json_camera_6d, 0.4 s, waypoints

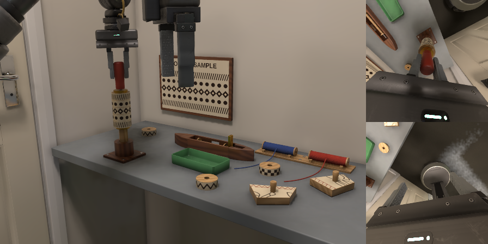R -11 -74 548, 2 97 25, 24 24 -94, 110. L -178 -135 1013, 2 97 25, -99 6 -14, 28. Base. Camera 366, -2 -97 -25
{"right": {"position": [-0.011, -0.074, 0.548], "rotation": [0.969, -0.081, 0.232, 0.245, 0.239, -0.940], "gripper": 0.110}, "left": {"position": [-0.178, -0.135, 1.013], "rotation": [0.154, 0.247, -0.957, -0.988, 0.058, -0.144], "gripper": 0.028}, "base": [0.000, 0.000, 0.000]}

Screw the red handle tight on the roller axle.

{"right": {"position": [-0.011, -0.074, 0.548], "rotation": [0.969, -0.081, 0.232, 0.245, 0.239, -0.940], "gripper": 0.110}, "left": {"position": [-0.178, -0.133, 1.014], "rotation": [-0.649, 0.207, -0.732, -0.760, -0.148, 0.633], "gripper": 0.000}, "base": [0.000, 0.000, 0.000]}
